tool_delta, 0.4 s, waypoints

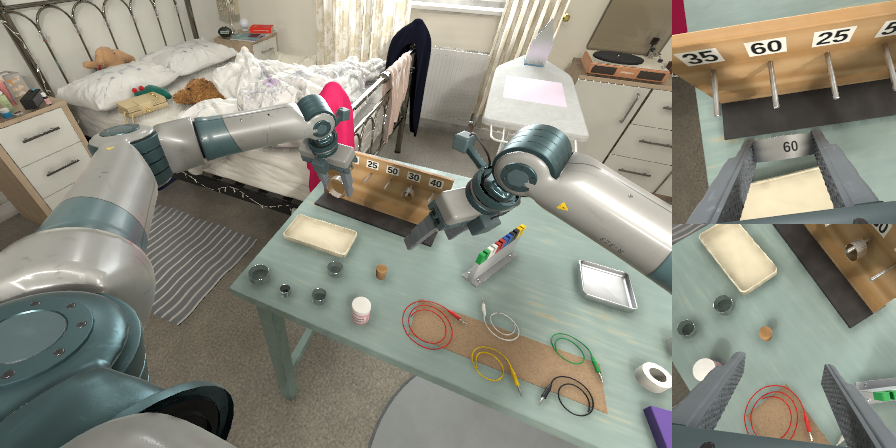R 193 439 444, -20 90 38, 93 5 36, 84. L 12 517 715, 20 92 33, 87 -1 -49, 59. Camera 639, 1 67 74, 100 -1 0

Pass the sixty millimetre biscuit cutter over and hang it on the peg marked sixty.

R490511497495497498500 L512498510502499499493
